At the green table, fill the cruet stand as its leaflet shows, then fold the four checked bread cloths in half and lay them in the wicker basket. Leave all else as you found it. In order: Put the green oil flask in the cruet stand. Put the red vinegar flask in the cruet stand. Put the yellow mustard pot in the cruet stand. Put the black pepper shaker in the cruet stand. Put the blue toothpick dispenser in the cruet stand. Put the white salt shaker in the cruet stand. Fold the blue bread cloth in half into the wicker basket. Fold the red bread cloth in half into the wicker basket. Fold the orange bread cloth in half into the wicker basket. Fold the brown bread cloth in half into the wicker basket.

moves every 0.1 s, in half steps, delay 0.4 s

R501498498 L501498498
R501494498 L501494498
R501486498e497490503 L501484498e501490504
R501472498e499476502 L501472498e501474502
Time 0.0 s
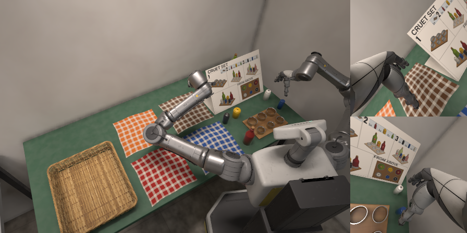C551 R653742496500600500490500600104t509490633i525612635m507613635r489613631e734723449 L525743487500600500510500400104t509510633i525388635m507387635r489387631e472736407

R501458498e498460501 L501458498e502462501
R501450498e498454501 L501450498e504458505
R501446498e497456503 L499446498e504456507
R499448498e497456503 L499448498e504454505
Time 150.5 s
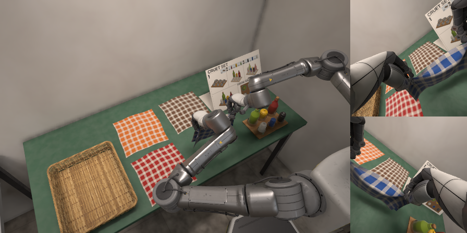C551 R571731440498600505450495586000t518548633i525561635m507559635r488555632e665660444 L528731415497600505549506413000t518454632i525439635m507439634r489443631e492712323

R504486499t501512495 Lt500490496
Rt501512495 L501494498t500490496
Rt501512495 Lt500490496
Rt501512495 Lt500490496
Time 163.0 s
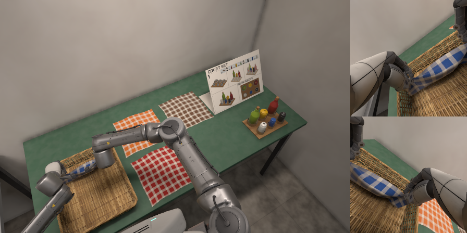C551 R401767394492599513451485586000t518548633i525561635m507559635r488555632e498685373 L358768369492599513549515414000t518454632i525439635m507439634r489443631e348731255

R514520477505500503500t501512495 L514518477505500503500t500490496
R514520477505500503500t501512495 L514518477505500503500t500490496
R514520477505500503500t501512495 L514522477505500503500t500490496
R512522478t501512495 L513522480t500490496
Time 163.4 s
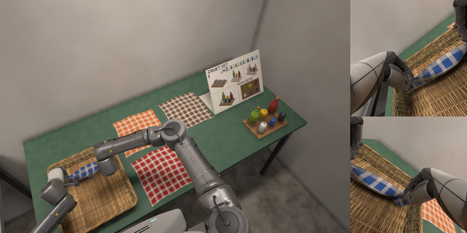C551 R403772389490598517451480585000t518548633i525561635m507559635r488555632e499689373 L360772364490598517549520415000t518454632i525439635m507439634r489443631e350735249

R513522480502500501500t501512495 L513522480502500501500t500490496
R514522482504500501500t501512495 L513522480503500503500t500490496
R514520482504500501500t501512495 L513520480503500503500t500490496
R511518480503500503500t501512495 L512518482502500501500t500490496
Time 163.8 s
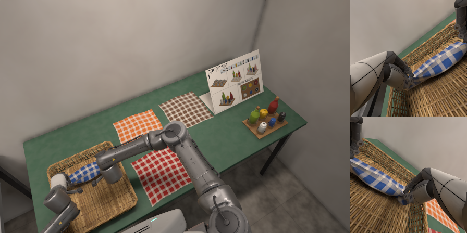C551 R406777385488597520452476584000t518548633i525561635m507559635r488555632e500692373 L363777360488597520549524416000t518454632i525439635m507439634r489443631e352739244

R510516485t501512495 L510514485502500501500t500490496
R509512489502500501500t501512495 L507512490502500501500t500490496e504504491
R506506492t501512495 L505506495t500490496
Rt501512495 Lt500490496
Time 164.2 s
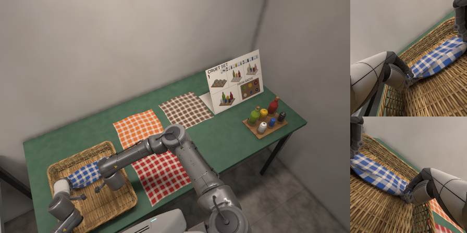C551 R408781381487597523452474584000t518548633i525561635m507559635r488555632e500696372 L365781356487597522548526416000t518454632i525439635m507439634r489443631e355742239

Rt501512495 Lt500490496
Rt501512495 Lt500490496
Rt501512495 L503498497t500490496
Rt500509496i499492497m500497498r500501500 Lt500493498i498507498m499503500r499499500
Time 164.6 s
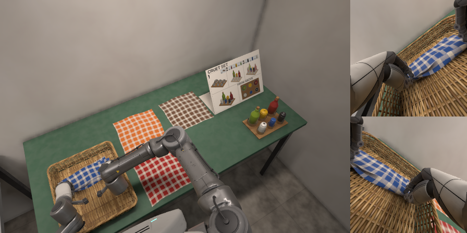C551 R409784379486596524452472583000t518548633i525561635m507559635r488555632e500698372 L366784355486596524548527417000t518454632i525439635m507439634r489443631e356743237

R503498497498500499500t500503499i499494499m500498500r500503500 L505498495t499499500i499503499m500501500r499497500
R505498495t498492501i500501500m500503500r500508500 L505498495498500499500t498509502i500496500m500495501r500491500
R507498494t498489501i500503500m500505500r500506500 L505498495t498509502m500496501r500493500
R507498494498498499500t498490501i500503500m500505500r500506500 L505498495t498510502i500495501m500495501r500494500
Ri500503501 L505498495i500497501
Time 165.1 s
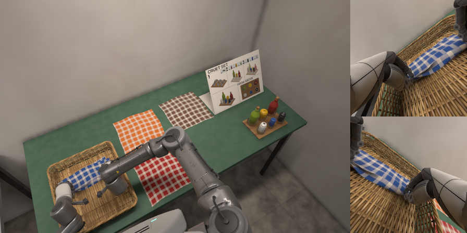C551 R409784379486596523452473584000t518548633i525561635m507559635r488556631e500697372 L366784354486596524548527417000t518455632i525439635m506439635r488442631e356743237

R505498496t499497500i500502500m500502500r500504500 L505498495498500499500t499504500i500497500m500497500r500497500
R505498495498500499500i500502500m500502500 L505498495i500497500
R508498492t500497500i500503499m500504500r500504500 L508498492498500499500t500502500m500498500r500498500
R511498487495500497500t499494500i500506500m500506500r500506500 L510498485495500497500t499504500i500495500m500495500r500495500
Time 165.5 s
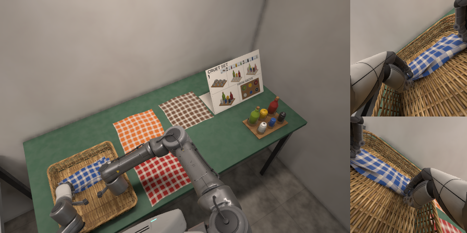C551 R410784378487597522451475584010t516537634i525564636m507564635r488563631e500697372 L367784353487597522548526416014t516465635i525434636m507434636r488434631e356742237

R512498482495500497500t499491500i500509500m500509500r500509500 L512498482495500497500t499507500i500493500m500492500r500492500
R512496482495500497500t499492500i500509500m500508500r500508500 L512498482495500497500t499507500
R512498482495500497500 L512498482495500497500
R512498482495500497500t500500501i501500500m500500501r501500500 L512498482493500498500t500499500i500501500m500501500r500501500
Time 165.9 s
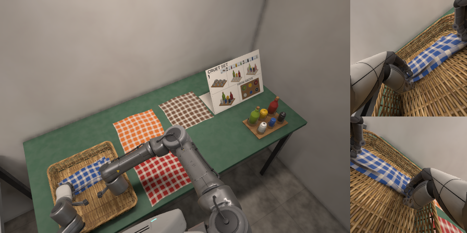C551 R411784376488597520451477584017t516534634i525567635m507568635r488568631e501697372 L368784351489597520549523416020t516468634i525431635m507431635r488431631e355742236

R514484477493500496500t500498500i500502500m500502500r501502500 L515484479493500498500t500502500i500498500m500499500r500499500
R517464472493500496500t500497500i500502500m500502500r500503500 L517464472493500496500i500497500m500498500r500498500
R516448475493500496500m500503500 L516448475493500496500r500497500e476470505
R510442483490500494500 L512442482490500494500t500502500
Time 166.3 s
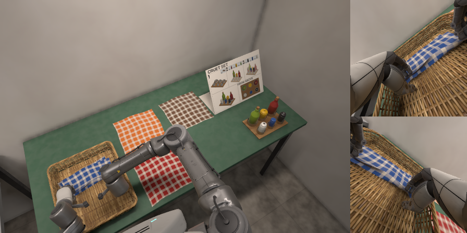C551 R413784373490598516451481585033t515526634i525575635m507575635r488576631e501696373 L370784347491598516549519415033t515474634i525425635m507424635r488424631e355741235

R506442490490500494500 L507440490490500494500
R504442493490500494500e510470507 L507442494491500496500
R505446496493500496500e510474506 L505446495493500496500
R504454499495500497500 L504452499493500496500
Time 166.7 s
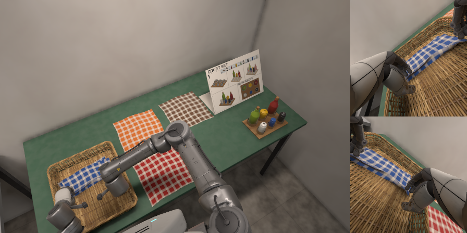C551 R416776368493599511450487586037t514524634i525577635m507577635r488578631e503691374 L373777343493599512550514414037t514475634i525422635m507423635r488422631e352738234

R502458499495500497500 L502458499493500498500
R502460499493500496500 L500458500495500497500
R502460499493500496500 L500458500495500497500
R502460499495500497500 L502460501495500497500
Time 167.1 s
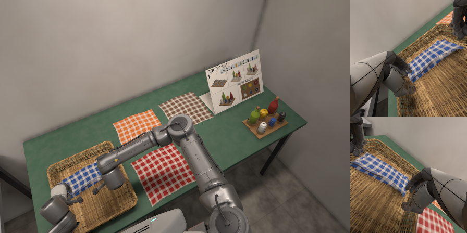C551 R417765367497600505450494586038t514523634i525577635m507578635r488578631e505684376 L373765341497600506550507414037t514476634i525422635m507422635r488422631e347731238

R502468499 L502468499495500497500
hold
hold
hold
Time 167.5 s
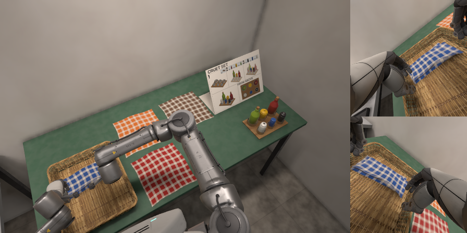C551 R416756367500600501450499586038t514523634i525577635m507578635r488578631e506677377 L373756342499600501550502414038t514476634i525422635m507422635r488422631e344726242

R499504504498500499500 L500502506
R495508512498498499500 L497508513498502501500
R489514520496498499500 L493514521496504499500
R486520525495496497500 L489518528495504497500
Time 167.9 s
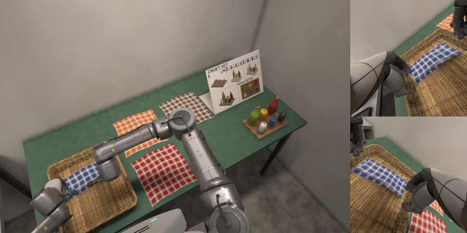C551 R416754367500600500450500586038t514523634i525577635m507578635r488578631e506676377 L373754341500600500550500414038t514476634i525422635m507422635r488422631e343724243

R481524528495496497500 L486522533495504497500
R480526531495496497500 L485526535495504497500
R480528533495496497500 L485526535495504497500
R480528533495496497500 L485524535496504499500
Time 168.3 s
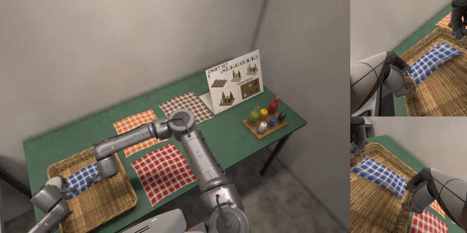C551 R414757371502600497448503586038t514523634i525577635m507578635r488578631e505678377 L371758346501600497548497412038t514476634i525422635m507422635r488422631e344725246

R478526533495496497500 L486524537496504499500
R480526533495496497500 L486526537495504497500
R480526533496496499500 L485526535495506497500e503498534
R480528531494494500500 L485526535495506497500
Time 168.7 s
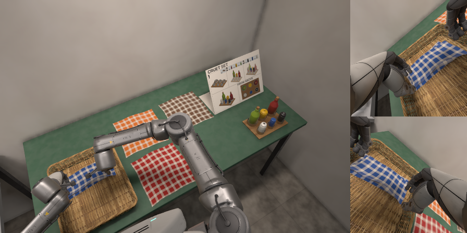C551 R409764377505600493446508584038t514523634i525577635m507578635r488578631e502682375 L367763353503600493546492411038t514476634i525422635m507422635r488422631e345726252

R481530528493494498500 L486528533495504497500
R484534525495496497500 L490532530495504497500
R487536520498498499500 L490534524
R492536515 L494534516498500501500
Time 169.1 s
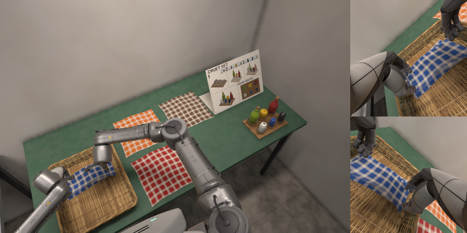C551 R404770384508599489443514581038t514523634i525577635m507578635r488578631e498688373 L364770361505599488542487410038t514476634i525422635m507422635r488422631e346726259

R496530507500500500500 L496532509
R499526504 L500526506500500500500
R499520502 L501518504
R501514502 L501512502500500500500
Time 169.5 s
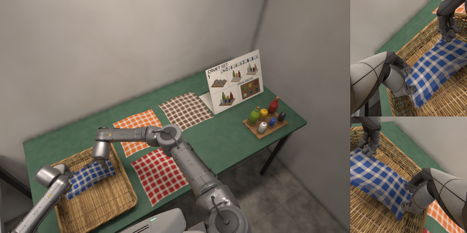C551 R401777389510598486442517579038t514523634i525577635m507578635r488578631e494693370 L361776366506599485540484410038t514476634i525422635m507422635r488422631e348727263

R502504499500500500500 L502506499
hold
L504498499
hold
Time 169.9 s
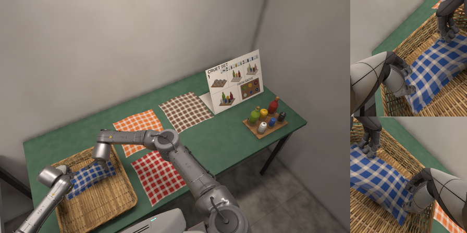C551 R400783390511598486442518580038t514523634i525577635m507578635r488578631e492698368 L361782368507599484540483410038t514476634i525422635m507422635r488422631e350729265

hold
R504500499
R503502497 L502498499
R503502497 L502500499
R503502497
hold
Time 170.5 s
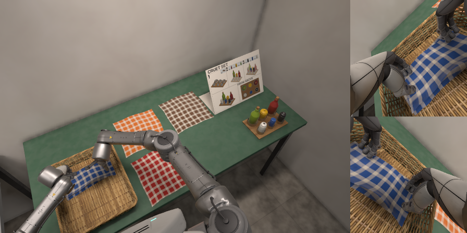C551 R400783390511598486442518579038t514523634i525577635m507578635r488578631e492698367 L361783368507599484540483410038t514476634i525422635m507422635r488422631e350730265

R503502497 L503498497
hold
R503502497 L501500498
hold
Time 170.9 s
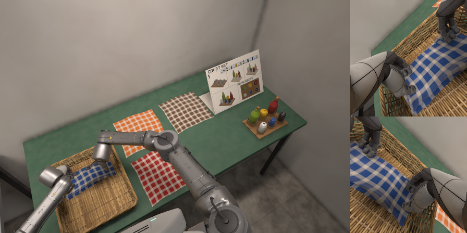C551 R400784390511598486442518579038t514523634i525577635m507578635r488578631e491699367 L361783368507599484540483410038t514476634i525422635m507422635r488422631e350730265

hold
hold
L504498499
R504500499 L504500499
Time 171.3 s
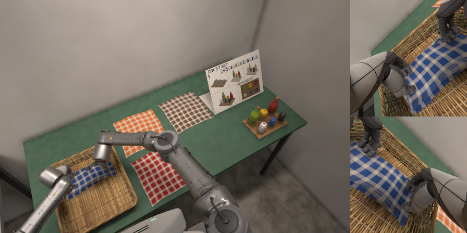C551 R400785390511598486442518579038t514523634i525577635m507578635r488578631e491699367 L361783368507599484540483410038t514476634i525422635m507422635r488422631e350730265

R504502499
R503504497 L503502497
R503504497 L503502497
R503504497 L501502498
L502502499
Ri500501501 L502502499
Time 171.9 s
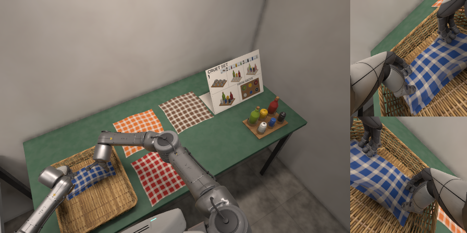C551 R400785390511598486442518579038t514523634i525577635m507577635r488578631e491699367 L361784368507599484540483410038t514476634i525422635m507422635r488422631e350730265

L502502499
Ri500502501 L501502498
Rm500502501
L501502498
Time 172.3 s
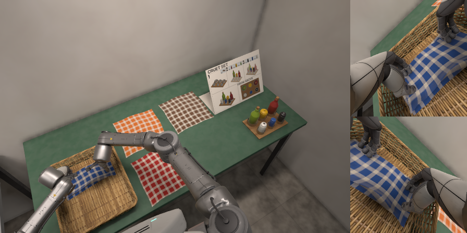C551 R400785390510598486442517580037t514523634i525577635m507577635r488578631e491699367 L361785367507599484540483410038t514476634i525422635m507422635r488422631e351731265

hold
hold
Ri501503500
hold
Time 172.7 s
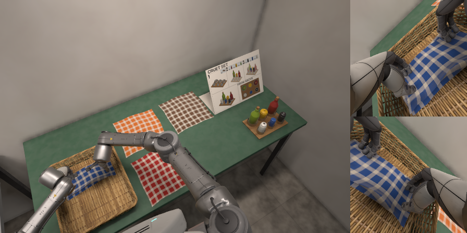C551 R400785390510599486442517580037t514523634i524577636m507577635r488578631e491699367 L361785367507599484540483410037t514476634i525422635m507423635r488422631e351731264

hold
R501502498 L501500498
R499502498 L499500496
R496504499 L497500497
R494502502 L495500497m500499500
R494502502i501503501m500503501 L495500497
R496504499 L496500495
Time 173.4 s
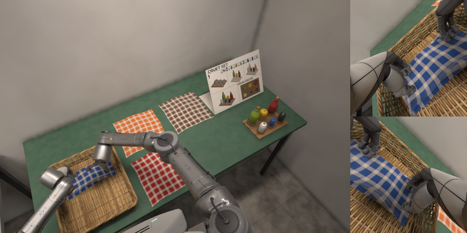C551 R400785390510598486442517580038t514523634i525577635m507577635r488578631e491699367 L361785367507599485540483410037t514476634i525422635m507423635r488422631e351731264

R496504499i501504501 L496500495
R494502500 L497500497
L497502497
Ri501505501m500503501 L498500499i499499501
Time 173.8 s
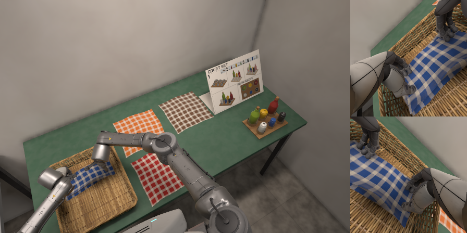C551 R398785390511598486442517580037t514523634i525576635m506577635r488578631e489700366 L360785367507599484540483410037t514476634i525423635m507422635r488422631e350731264

R502504499
hold
hold
R506504498 L502502499
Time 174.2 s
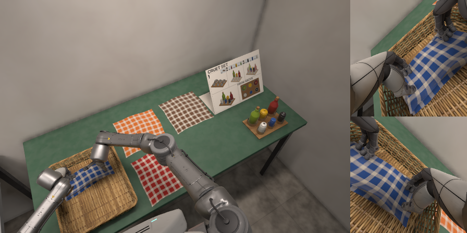C551 R397785390511598486442517579038t514523634i525577635m506578635r488578631e488700365 L359785366507599485540483410037t514476634i525423636m507422635r488422631e350730263

R510502497i500505501 L504502501i500498500
R512502497i500505501 L507502504
R514502498 L509500504
R516504498 L509500504i501497500
R516502498i500502500m499500500 L510500506m500501500
